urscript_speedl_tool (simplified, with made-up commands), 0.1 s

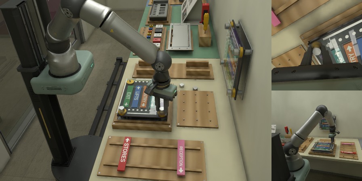R 58 711 839, 0 100 0, -86 0 51, 24. Base. Camera 786, -4 59 81, 100 7 0

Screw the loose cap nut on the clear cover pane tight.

speedl(in_tool([0.002, 0.002, -0.004, 0.00, 0.00, 1.89]), a=5)
rq_move(255)
set_base([0.000, 0.000, 0.00])
